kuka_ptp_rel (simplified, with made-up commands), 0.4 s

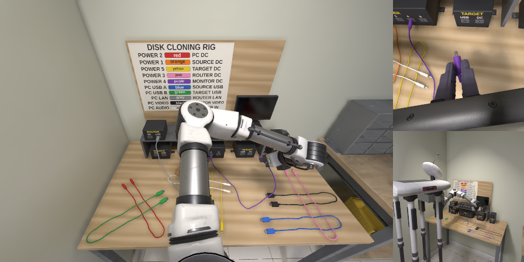R joints -18 108 101 113 -69 -93 -123, 731 -210 185, 55 29 -78, 46 -89 0, 10. Torso joints 675. Base. Camera 255 14 679, 78 13 -61, 16 -99 0

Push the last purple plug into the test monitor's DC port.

PTP_REL {A1 -2.67, A2 -1.05, A3 0.72, A4 -9.86, A5 3.82, A6 14.38, A7 21.01}
GRIP(0.0)
SET_torso({t1 -1.4})
